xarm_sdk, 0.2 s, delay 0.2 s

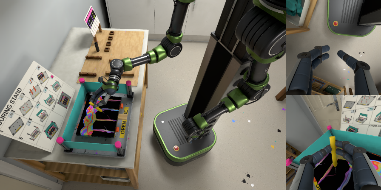R 629 -47 982, 87 38 -32, 30 -92 -26, 7, tips 0 -12 144, 12 12 146, -12 12 146. L 147 223 672, 5 0 -100, -100 0 -5, 20, tips 0 19 145, 12 -18 146, -12 -18 146. Base. Camera 565 503 1748, -20 -54 -82, -93 37 -2
right.set_servo_cartesian([628.9, -47.1, 982.3, -140.8, -65.4, -18.4])
right.set_gripper_position(46)
right.move_thumb(0.0, -12.0, 144.4)
right.move_index(11.5, 11.9, 146.2)
right.move_middle(-11.5, 11.8, 145.6)
left.set_servo_cartesian([146.9, 223.3, 672.3, -177.4, 0.0, -90.0])
left.set_gripper_position(133)
left.move_thumb(0.0, 19.1, 145.3)
left.move_index(11.5, -17.8, 146.5)
left.move_middle(-11.5, -17.8, 146.5)
base.move(0.0, 0.0, 0.0)

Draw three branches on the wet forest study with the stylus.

right.set_servo_cartesian([592.3, -58.3, 987.6, -140.9, -65.6, -18.3])
right.set_gripper_position(0)
right.move_thumb(0.0, 15.2, 129.4)
right.move_index(11.5, -15.9, 130.3)
right.move_middle(-11.5, -14.3, 131.2)
left.set_servo_cartesian([147.1, 223.5, 672.3, -177.4, 0.0, -90.0])
left.set_gripper_position(134)
left.move_thumb(0.0, 19.6, 146.1)
left.move_index(11.5, -17.6, 147.0)
left.move_middle(-11.5, -17.6, 147.0)
base.move(0.0, -0.2, 0.0)
